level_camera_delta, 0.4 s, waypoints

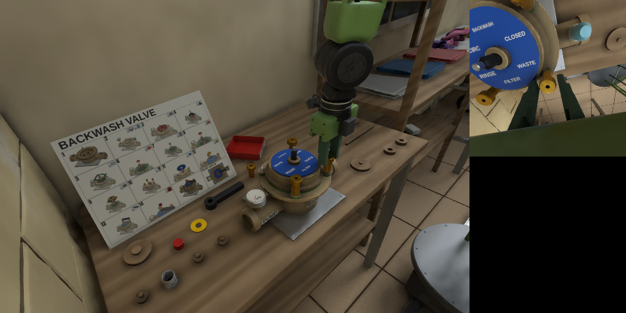R 196 391 506, 0 100 0, 80 0 60, 34. Base. Camera 529, -6 57 82, 99 11 0

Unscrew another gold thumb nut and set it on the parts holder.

R500500500500570500487 B500500500
